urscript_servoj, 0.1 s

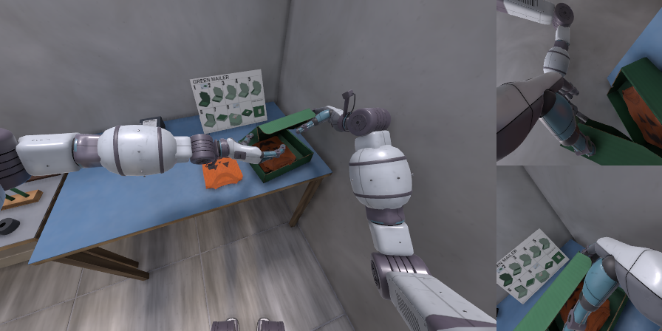R joints 42 25 -1 110 42 -72 67, 783 -235 1032, 31 78 -54, 86 -47 -19, 119, tips 16 -32 144, 34 139 150, 4 125 154. L joints 98 46 -104 112 45 10 -57, 676 -66 1005, 79 -59 -19, 60 80 0, 119, tips 22 11 152, 30 -129 154, 6 -130 154. Torso joints 494. Base. Head 0 50. Camera 184 0 1456, 64 0 -77, 0 -100 0
servoj([0.7344, 0.4430, -0.0137, 1.9124, 0.7342, -1.2597, 1.1776]) # right
rq_move(0) # right
set_thumb([0.016, -0.032, 0.144]) # right
set_index([0.034, 0.139, 0.150]) # right
set_middle([0.004, 0.125, 0.154]) # right
servoj([1.7152, 0.8099, -1.8148, 1.9589, 0.7823, 0.1746, -0.9950]) # left
rq_move(0) # left
set_thumb([0.022, 0.011, 0.152]) # left
set_index([0.030, -0.129, 0.154]) # left
set_middle([0.006, -0.130, 0.154]) # left
set_torso([0.494])
set_base([0.000, 0.000, 0.0000])
set_head([0.0011, 0.8745])

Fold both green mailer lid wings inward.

servoj([0.7283, 0.4441, -0.0109, 1.9144, 0.7404, -1.2552, 1.1725]) # right
rq_move(1) # right
set_thumb([0.016, -0.032, 0.143]) # right
set_index([0.029, 0.129, 0.154]) # right
set_middle([0.010, 0.115, 0.157]) # right
servoj([1.7287, 0.8033, -1.8315, 1.9562, 0.7816, 0.1834, -0.9818]) # left
rq_move(3) # left
set_thumb([0.023, 0.008, 0.152]) # left
